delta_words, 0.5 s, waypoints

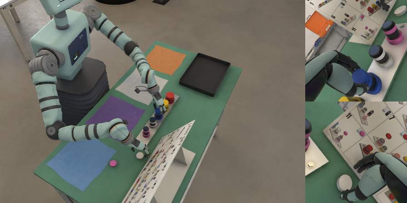R -65 1063 582, 0 100 0, 94 0 -35, 56, tips 13 5 104, 18 74 105, 3 73 105. L 31 1036 825, 2 100 -2, -64 3 77, 33, tips 14 -16 104, 18 -61 105, 3 -62 105. Base. Camera 1103, 0 76 65, 100 0 0

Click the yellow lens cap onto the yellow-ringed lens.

R down 8 near 1 tipaway 0 close 1t500500500i500501500m500501500 L down 2 ccw 1 close 15t502470490i499520494m501510497 B500500500
